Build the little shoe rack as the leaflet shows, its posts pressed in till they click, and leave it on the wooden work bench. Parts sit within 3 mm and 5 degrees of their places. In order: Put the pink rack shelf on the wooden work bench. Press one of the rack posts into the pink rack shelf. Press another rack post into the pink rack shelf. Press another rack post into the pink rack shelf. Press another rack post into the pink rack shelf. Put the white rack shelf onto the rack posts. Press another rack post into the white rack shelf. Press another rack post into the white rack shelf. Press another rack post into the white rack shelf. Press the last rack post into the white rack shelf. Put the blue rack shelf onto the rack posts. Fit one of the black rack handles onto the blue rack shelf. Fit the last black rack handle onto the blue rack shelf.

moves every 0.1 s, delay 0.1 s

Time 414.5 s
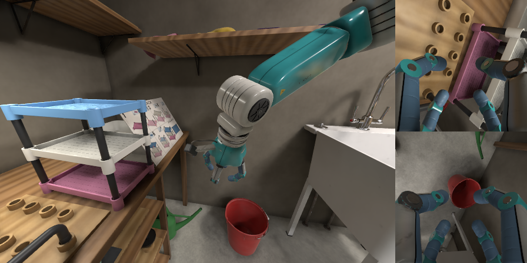C519 R517556325492594533554476581044t500471623i529500623m500529624r471500623e581470321 L391538282482573566418452531051t500532623i531500623m500468624r468500623e360469195 E479520

hold
hold
B500500504
B499500511
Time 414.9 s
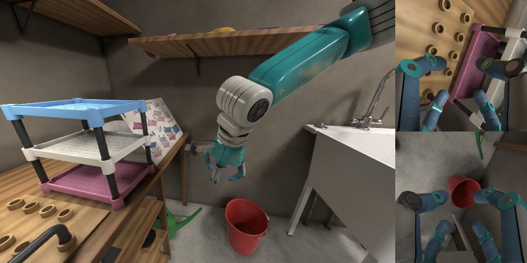C519 R517556325492594533554476581044t500471623i529500623m500529624r471500623e581470321 L391538282482573565418452531051t500532623i531500623m500468624r468500623e360469195 E479520

B498500522
R500498498 L500498497 B496500531
B495501538
B495503546
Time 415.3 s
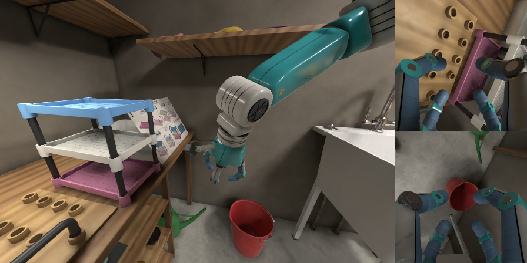C519 R517556325492594533554476581044t500471623i529500623m500529624r471500623e580470322 L391538281482573565418452531051t500532623i531500623m500468624r468500623e361469192 E479520

R499499500 B494504554
B493505561
L500499499 B492506568
R500499500 B492508575
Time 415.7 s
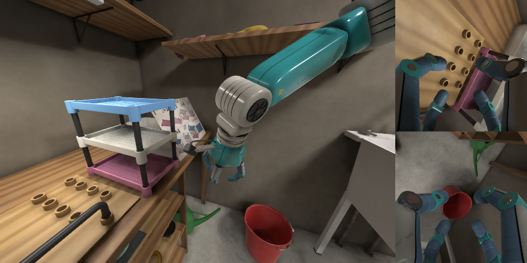C519 R516556325492594533554476581044t500471623i529500623m500529624r471500623e579470323 L391538281482573566418452531051t500532623i531500623m500468624r468500623e361469191 E479520

L500499499 B491510583
R499499500500499500500 L499499499500499500500 B491511588
B491513592
B491515596
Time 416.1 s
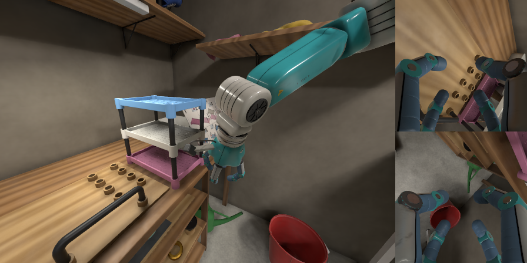C519 R516556325492594533553476581044t500471623i529500623m500529624r471500623e578470324 L391538281481573565418452530051t500532623i531500623m500468624r468500623e361469190 E479520

R499499500 B490518597
L500499500 B489520597
B489522597
B489525598
